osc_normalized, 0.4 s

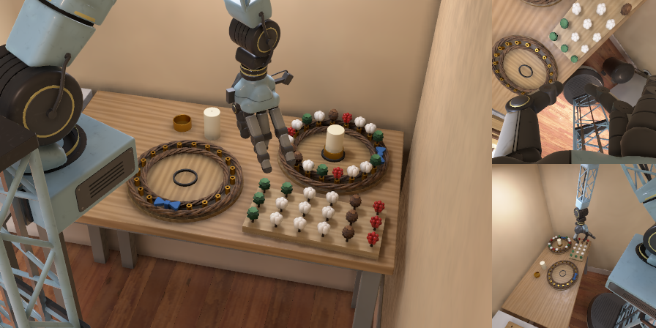R 555 -109 299, 0 0 -100, -45 -89 0, 39, tips 0 -32 176, 30 125 157, 0 30 178, -30 125 157. Base. Camera -499 -821 1271, 63 44 -64, 57 -82 1

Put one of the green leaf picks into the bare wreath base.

[0.001, 0.000, -0.221, 0.000, 0.000, 0.000, 0.49, 0.000, 0.000, 0.000, 0.000, 0.000, 0.000, 0.000, 0.000, 0.000, 0.000, 0.000, 0.000, 0.000, 0.000, 0.000]
